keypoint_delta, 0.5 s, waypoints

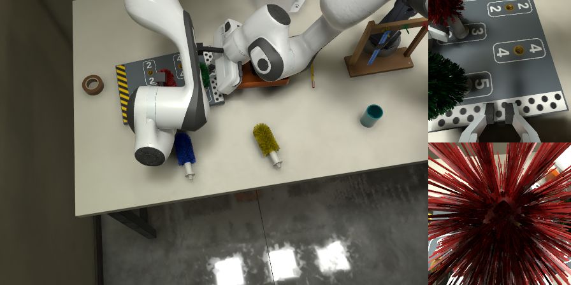R -182 959 522, 3 54 84, 100 0 -3, 33. L -58 972 614, -62 78 -4, -7 0 100, 14. Camera 1013, -5 93 37, 100 6 0

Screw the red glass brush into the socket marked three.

R507500501508500498472500503 L501506500502502499502502499
